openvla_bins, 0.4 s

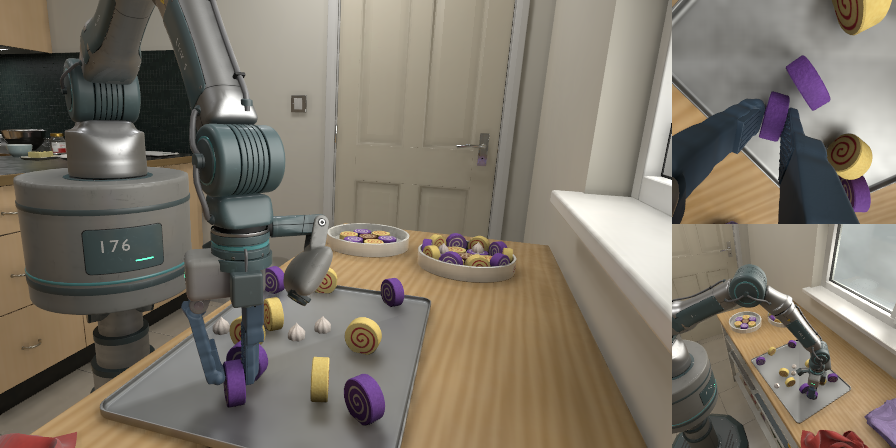R -111 173 516, -3 97 23, 93 -5 35, 22. Base. Camera 335, 3 -97 -23

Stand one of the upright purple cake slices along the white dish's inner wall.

128 127 128 129 128 129 54 128 128 128
